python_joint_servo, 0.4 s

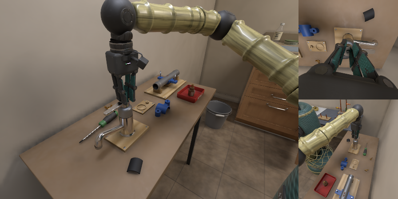R joints 114 30 87 105 -68 -93 -92, 656 0 960, 1 0 -100, 23 97 0, 19. Torso joints 416. Camera 351 297 1199, 49 -70 -52, -82 -58 0
arm.servo_j([1.991, 0.530, 1.510, 1.839, -1.189, -1.621, -1.598])
arm.gripper.move(0.019)
torso.move(0.416)

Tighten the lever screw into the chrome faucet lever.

arm.servo_j([1.950, 0.539, 1.562, 1.847, -1.218, -1.660, -2.036])
